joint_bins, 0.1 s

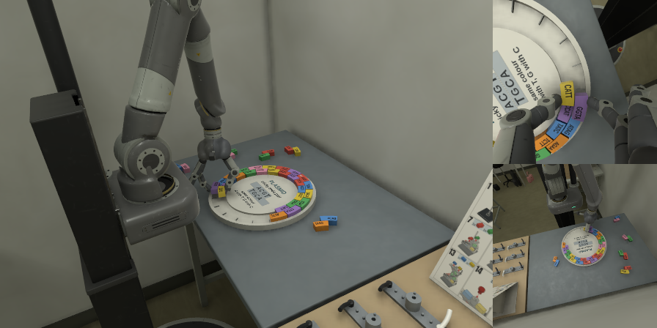R joints -5 21 34 141 -34 37 -100, 304 172 60, -9 -11 -99, -87 49 3, 43, tips 0 -35 176, 30 106 172, 0 32 178, -30 106 172. Torso joints 792. Base. Camera -64 -889 720, 37 80 -47, 88 -46 -9

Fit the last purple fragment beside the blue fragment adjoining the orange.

126 130 126 128 126 126 131 48 128 128 128 128 128 128 128 128 128 128 128 128 128 128 128 128
